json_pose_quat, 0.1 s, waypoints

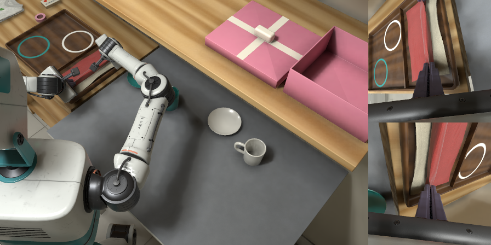R 740 -73 47, 62 20 -76, 52 62 59, 2. L 584 61 48, 66 5 -75, -54 -65 -53, 2. Camera -330 -429 1140, 57 3 -82, 5 -100 -1
{"right": {"position": [0.740, -0.073, 0.047], "rotation": [0.260, 0.373, 0.860, 0.230], "gripper": 0.002}, "left": {"position": [0.584, 0.061, 0.048], "rotation": [0.169, -0.853, 0.381, -0.314], "gripper": 0.002}}

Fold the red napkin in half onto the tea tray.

{"right": {"position": [0.734, -0.079, 0.038], "rotation": [0.256, 0.373, 0.865, 0.219], "gripper": 0.000}, "left": {"position": [0.578, 0.054, 0.039], "rotation": [0.168, -0.853, 0.381, -0.313], "gripper": 0.001}}
